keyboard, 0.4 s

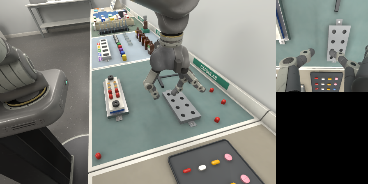R 78 318 363, -1 100 0, 98 1 22, 44, tips 0 -35 176, 30 124 157, 0 33 178, -30 122 160. Base. Camera 407, -4 65 76, 100 6 0

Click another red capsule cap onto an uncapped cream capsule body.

> d87 r1 s34 e22
